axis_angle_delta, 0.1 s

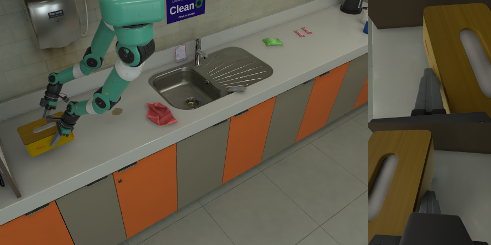R 446 -206 1010, 47 39 -79, 42 -89 -20, 0. L 402 -64 1005, 60 -6 -80, 15 -97 19, 0. Base. Camera 128 1161 2132, -22 -71 -67, -96 29 0

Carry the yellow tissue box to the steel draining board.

right position: -0.2 0.5 0.7; rotation: 0.78 0.31 0.54 1.2; gripper: 0.0
left position: 0.3 -0.7 1.1; rotation: -0.78 -0.39 -0.48 1.5; gripper: 0.0
